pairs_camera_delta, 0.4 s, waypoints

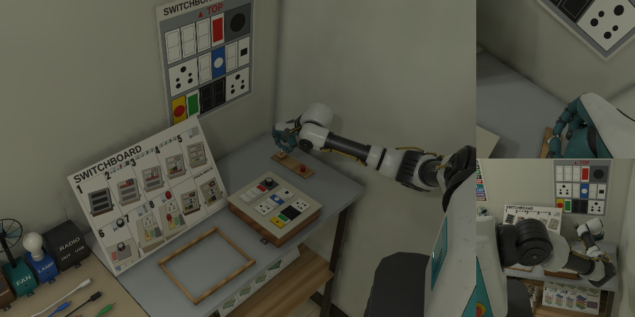R 145 -32 1555, -6 72 69, -61 -58 55, 0, tips 17 36 106, 19 53 108, 7 44 66, -10 41 60, -21 40 54. Base. Camera 1051, 0 -78 -63

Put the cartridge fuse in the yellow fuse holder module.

position x=-18 y=+104 z=-128 rotation rx=-0.4 ry=-16.1 rz=-12.9 thumb thumb_x=+0 thumb_y=+3 thumb_z=-1 index index_x=+1 index_y=-2 index_z=-1 middle middle_x=+0 middle_y=+0 middle_z=+0 ring ring_x=+0 ring_y=+0 ring_z=+0 little little_x=+0 little_y=-1 little_z=+0 | base forward=+0 left=+0 turn_left=+0.0
